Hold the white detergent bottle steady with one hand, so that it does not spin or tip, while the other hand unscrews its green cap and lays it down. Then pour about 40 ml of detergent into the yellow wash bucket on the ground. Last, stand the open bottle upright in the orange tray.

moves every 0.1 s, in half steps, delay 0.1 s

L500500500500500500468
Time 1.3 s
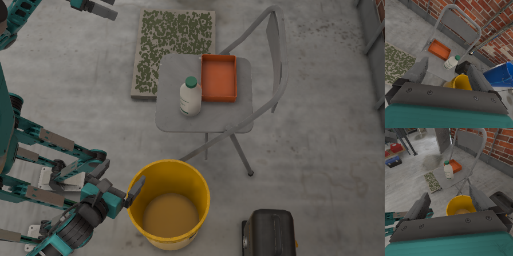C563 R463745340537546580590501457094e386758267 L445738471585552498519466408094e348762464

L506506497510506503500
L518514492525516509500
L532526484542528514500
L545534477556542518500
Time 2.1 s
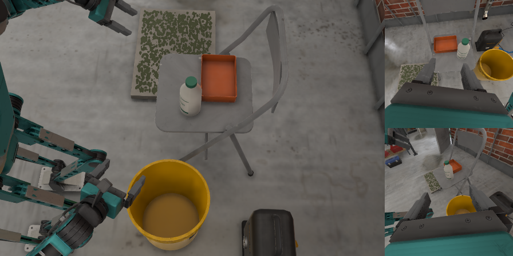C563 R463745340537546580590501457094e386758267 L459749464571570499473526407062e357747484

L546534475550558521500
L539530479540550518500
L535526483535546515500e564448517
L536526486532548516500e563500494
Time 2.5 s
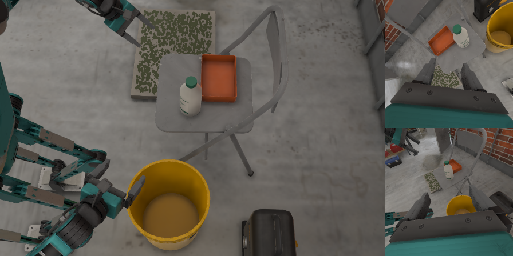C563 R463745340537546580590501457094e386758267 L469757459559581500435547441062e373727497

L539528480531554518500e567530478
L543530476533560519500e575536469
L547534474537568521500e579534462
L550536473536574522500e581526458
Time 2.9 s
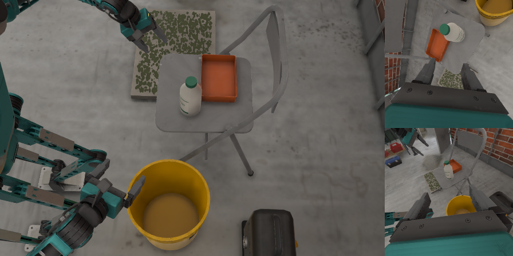C563 R463745340537546580590501457094e386758267 L478763455546589499412546486062e388730493

L550536473534578521500e581518454
L550536473531580522500
L550538473527580522500
L550536475522580522500
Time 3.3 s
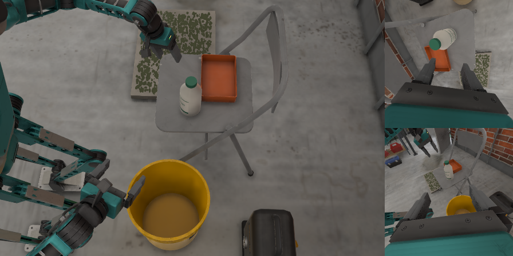C563 R463745340537546580590501457094e386758267 L489772449529596499417526549062e406734483

L550536475519582524500
L549536474516584525500
L549536474511582522500
L544532479505574519500
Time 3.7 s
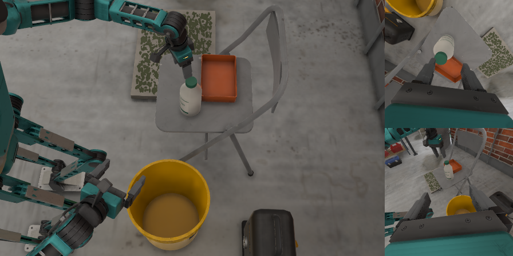C563 R463745340537546580590501457094e386758267 L500780443510600500460504591062e423732469

L531522485504554514500
L518514492502534508500
L509506496
L503502499500504500500
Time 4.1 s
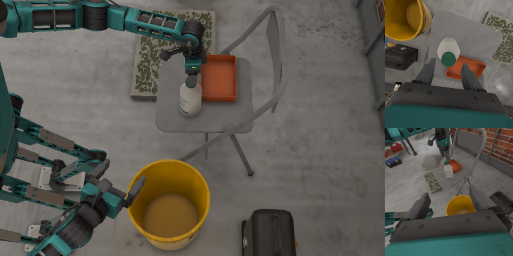C563 R463745340537546580590501457094e386758267 L506784440500600500495500600062e434727456

hold
hold
L498514499
L497526501
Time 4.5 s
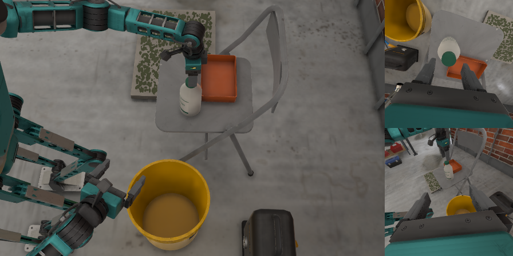C563 R463745340537546580590501457094e386758267 L506785440500600500495500600062e434727455

L497536501
L496538500
L496532500
L497524501
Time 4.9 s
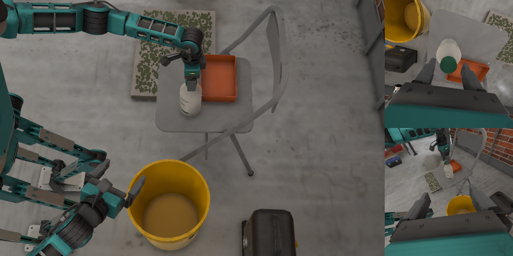C563 R463745340537546580590501457094e386758267 L505792440500600500495500600062e433729454

L500512500
hold
hold
L500498500500500500460
L500500500500500500460
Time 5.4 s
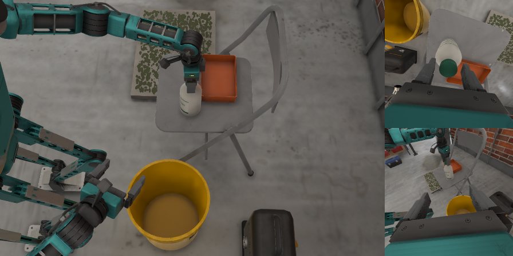C563 R463745340537546580590501457094e386758267 L505795440500600500495500600062e433730453

L500500500500500500460
L500500500500500500460
L500500500500500500460
L500500500500500500490
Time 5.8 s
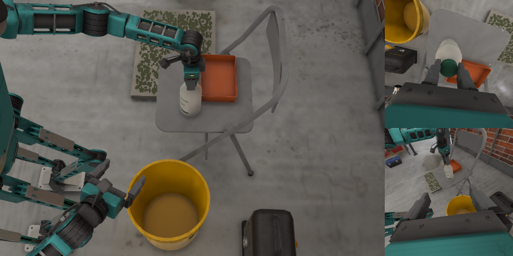C563 R463745340537546580590501457094e386758267 L505795440500600500495500600039e433730453

L500500500500500500490
L500500500500500500490
hold
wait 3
R504512514500498500500 L497492496
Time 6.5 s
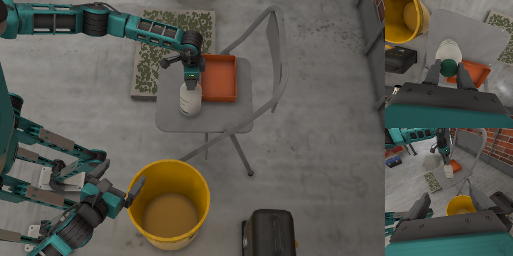C563 R463745340537546580590501457094e386758267 L505795440500600500495500600039e433730453

R510528531503496499500 L493482492
R515542547504494497500 L487466479e492504514
R517552560504494497500 L479456463
R520558566504494497500 L469460448500502500500
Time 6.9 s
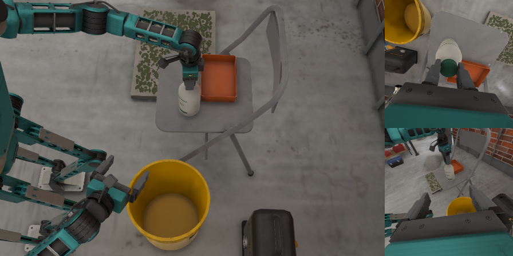C563 R465751346535545582592501460094e387760271 L503791438500600500495500600039e432731455

R520558566504492497500 L460470436500504500500
R518558565504492497500 L456478427499506502500
R518558565504494497500 L456482427499506502500
R518558565504494497500 L456484427500506500500
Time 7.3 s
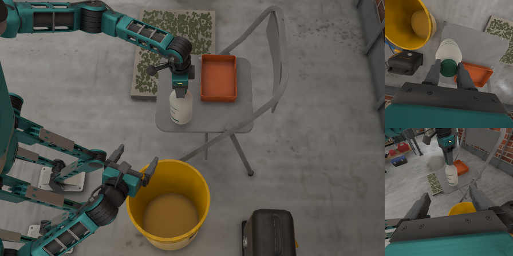C563 R469764361531542585594501466094e390765282 L495784424500600500498500600039e430733458

R519556564504492497500 L454484426500504500500e499518486
R520554562503492499500 L457484430499504502500
R518550558503494499500 L461484435499506502500
R512538544503496499500e508504543 L470486451
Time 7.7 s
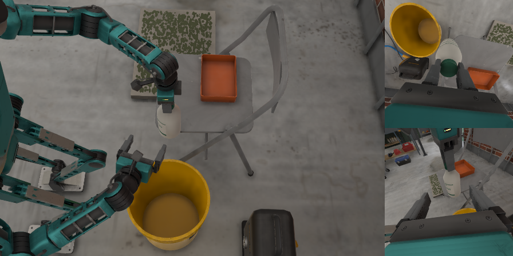C563 R474777375526539588596501471094e395768293 L485781408500600500501500600039e429736455

R506524526501498498500 L481490469
R503512511 L492496486
R501504503500500500500
hold
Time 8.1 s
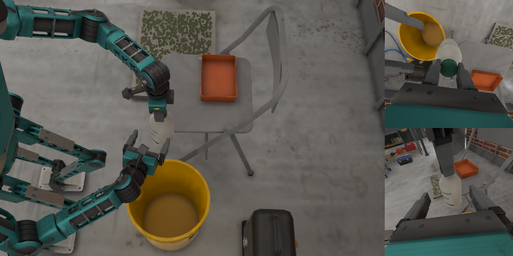C563 R475783382525538589596500473094e397769300 L481780401500600500503500600039e430737453

hold
R504514514
R508532530
R511542543
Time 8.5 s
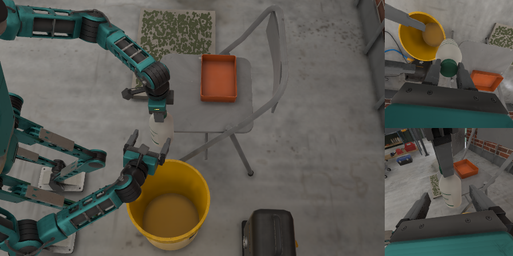C563 R476784383525538589596500473094e397769301 L481780401500600500503500600039e430737453

R513546546
R514542553
R515534559
R514526556
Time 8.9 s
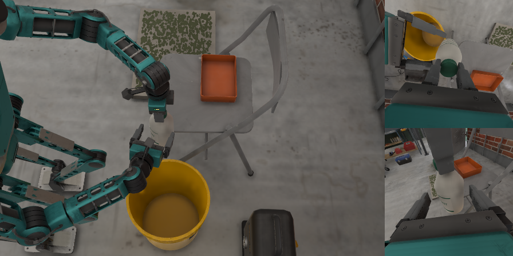C563 R479794394524537590596500474094e400768310 L481780401500600500503500600039e430737453

R514520549
R511514534
R507508520
R502504508
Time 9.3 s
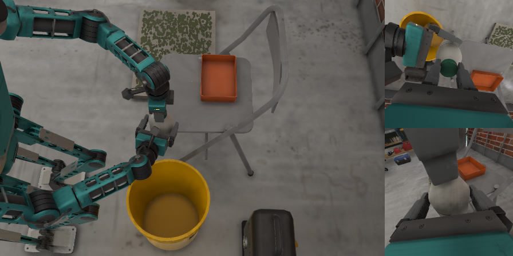C563 R482798405524537589596500474094e405765320 L481780401500600500503500600039e430737453

hold
hold
R500500500500500500460
R500500500500500500460
R500500500500500500460
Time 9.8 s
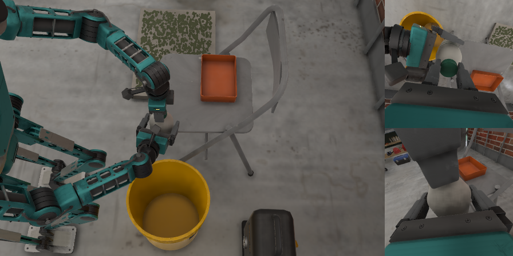C563 R482799406525538589596500473094e405765321 L481780401500600500503500600039e430737453

hold
R499498502500500500460
R499498502500500500490
R497498501500500500490
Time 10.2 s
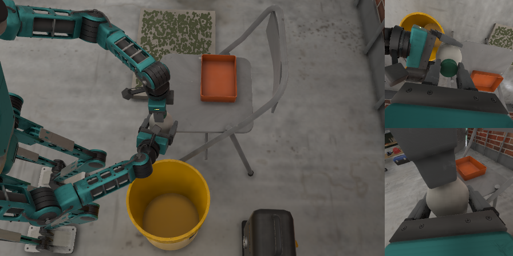C563 R482799406525538589596500473081e406764321 L481780401499600500503500600039e430737452

R497500501500500500490
R497500501500500500490
L503498499499500497500
hold
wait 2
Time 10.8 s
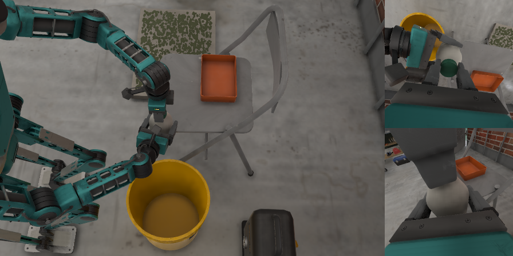C563 R482799406525538589596501473080e406765321 L480780401499600500504500600039e430737452

L502498501499476497500
L502498501501450498500
L504496500501422498500
L504498500501402498500e497506496
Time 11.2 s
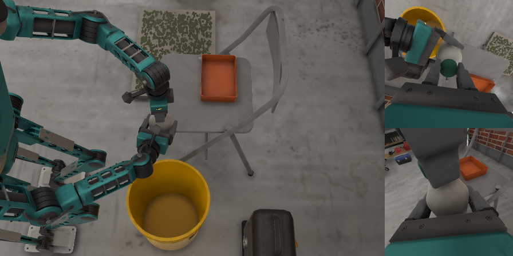C563 R482799406523538590597501475080e406764321 L480780401499600500481500598039e430737452

R500500500 L502498501501396498500
L502498501501396498500e498500503
L502498501501398498500
L502498501501400498500e502494505
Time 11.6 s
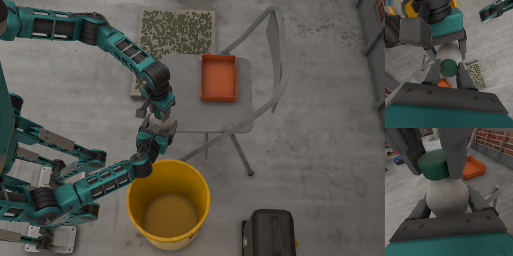C563 R482799406525538589596501473080e406765321 L481780401499600500418499557039e429739451

L502498501501398498500
L501498503501398498500e500498504
L499498502501398498500
L500498500501400498500e499500502
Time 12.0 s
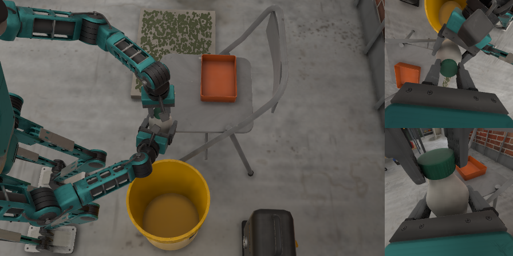C563 R482799406525538589596500473080e405765321 L481779401500600500401500484039e430738452

L500498500500400500500
L500498500500398500500e498502499
L500500500501398498500e500496504
R500498500502500501500 L498500499501400498500
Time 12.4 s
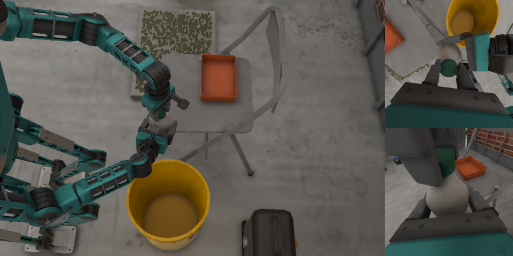C563 R482799406525538589596499473080e405765321 L481779401499600500441500419039e429739451

R502498501 L500498500500400500500e498500503
L498500499498400499500
L498500499499400497500e500498504
L498500499500398500500
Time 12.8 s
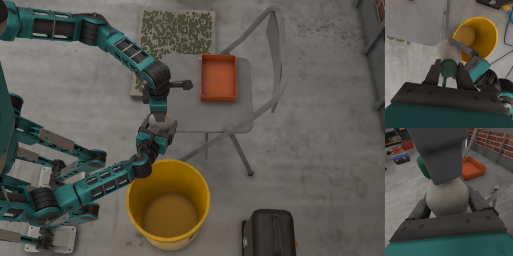C563 R482799406525537589596499474080e405765321 L481779401500600500513500401039e429739451

L498498499498398499500e499500502
L499500497498400499500e499500502
L499500497498400499500e501498503
L499500497500400500500e499500502
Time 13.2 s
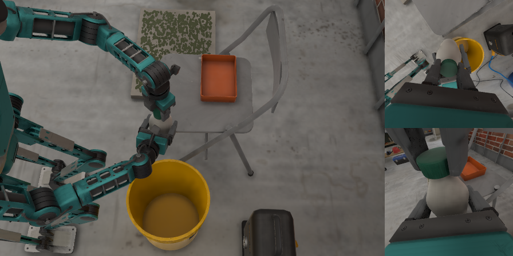C563 R482799405525537589596499473080e405765321 L481779401499600500578501438039e429739451

L499500497499400497500
L499500497499400497500
L499500497498400499500
L501498498498406499500
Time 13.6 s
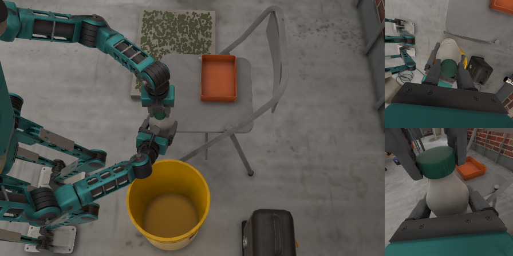C563 R482799405525537589596500473080e405765321 L481779401500600500600500509039e429740450

L500492500500442500500
L500486500500480500500
L501488498
hold
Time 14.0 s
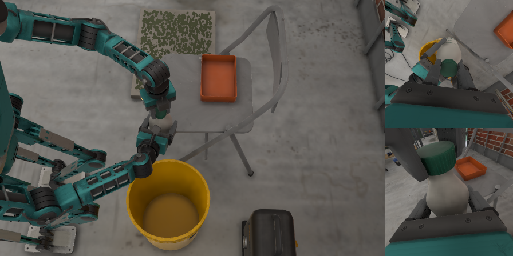C563 R482799406525537590596500473080e406765321 L481777401500600500590500544039e428742449

hold
hold
L500484500
L500466500
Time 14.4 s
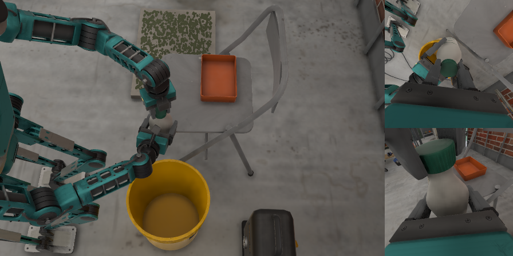C563 R482799406525537590596501473080e406765321 L481777401500600500590500543039e428742448

L500452500
L499448502
L500452500e514476503
L500466500e511474509
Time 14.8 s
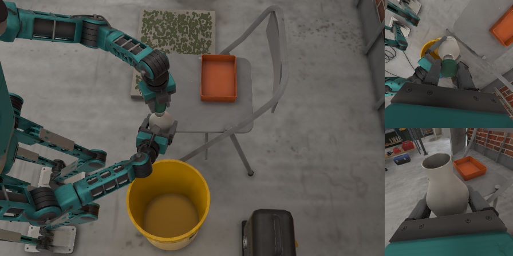C563 R482799406525537589596500473080e406765321 L481766401500600500590500543039e431739448

L500484500e507482508
hold
L499500502
hold
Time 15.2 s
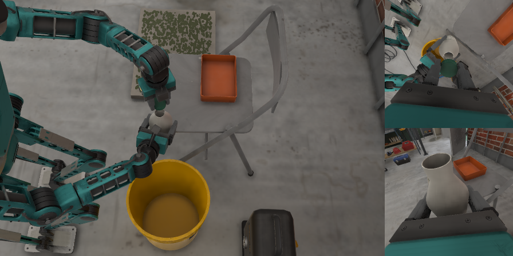C563 R482799406525537589596500473080e406765321 L481763401500600500590500543039e433735450

L501502503
L504522518
L505544537
L508564555
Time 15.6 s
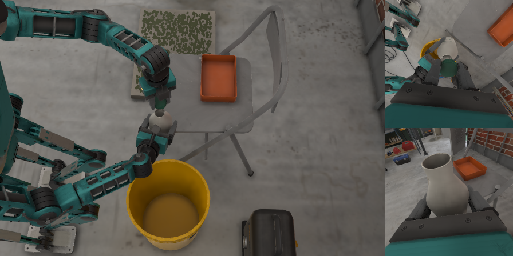C563 R482799406525537589596500473080e406765321 L481766404500600500590500543039e432735451

L510576568
L510582572
L511582570
L511586566
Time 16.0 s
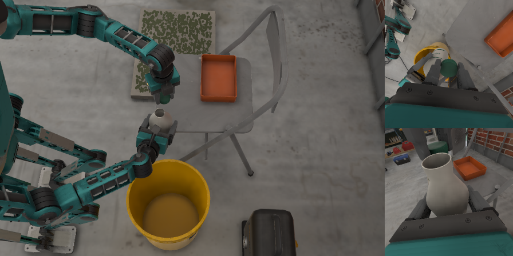C563 R482799406525537589596500473080e406765321 L484783418499600500590501543039e425740459

L510590560
L507596550
L505598540
L504604530
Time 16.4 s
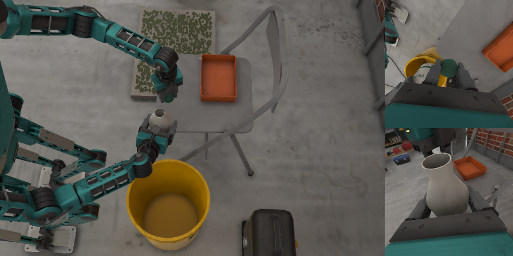C563 R482799406525537589596500473080e406765321 L485804431499600500590501543039e420744462

L503606523
L504606518
L502602513
L501578507
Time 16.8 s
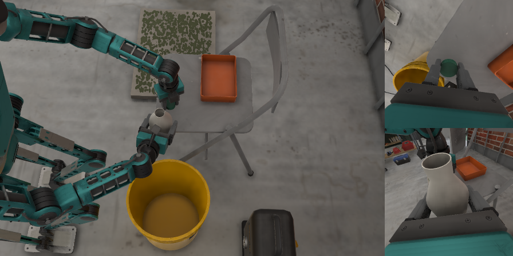C563 R482799406525537589596500473080e406765321 L486828436499600500590501543039e419749456

L501548503
L502526501
L501516498
hold
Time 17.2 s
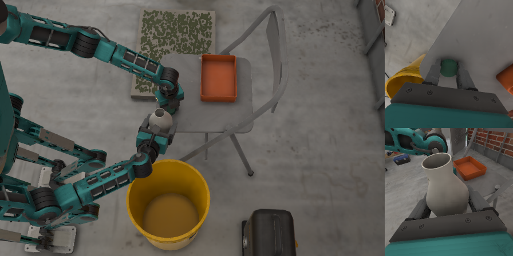C563 R482799406525537589596500473080e406765321 L486838437500600500590500543039e421751449

hold
hold
hold
L500502500500498500519
hold
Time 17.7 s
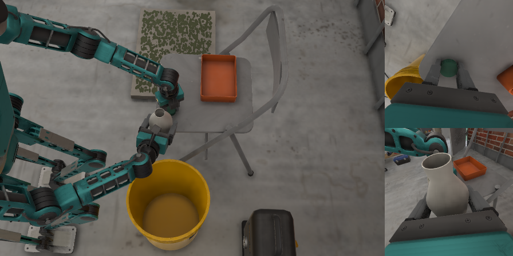C563 R482799406525537589596500473080e406765321 L486839437500600500590500543039e421751448

hold
hold
hold
hold
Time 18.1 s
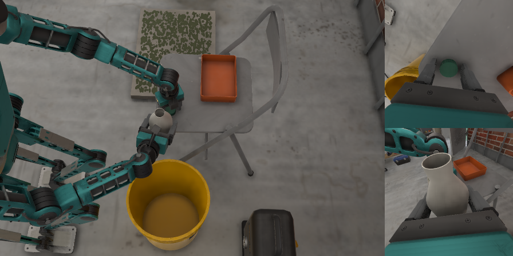C563 R482799406525537589596500473080e406765321 L486839437500600500590500544058e421751448

L500490500
L500470500
L500446500
L500424500
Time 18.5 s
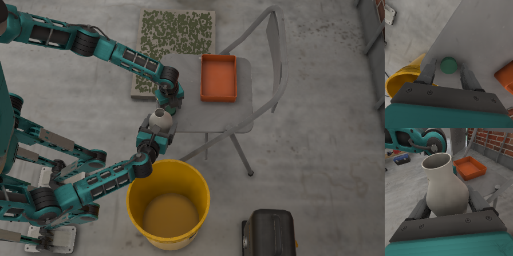C563 R482799406525537589596500473080e406765321 L486834437500600500590500544058e421751450

L500420500
L500432500
L500456500
L499482502
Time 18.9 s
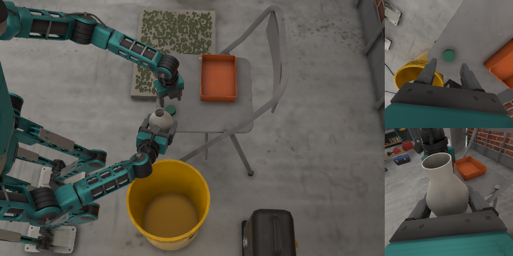C563 R482799406525537589596500473080e406765321 L487819436500600500590500544058e418747459

hold
hold
R506498476498506495500 L498490492496518495500
R518498448495512488500 L497478485491536491500
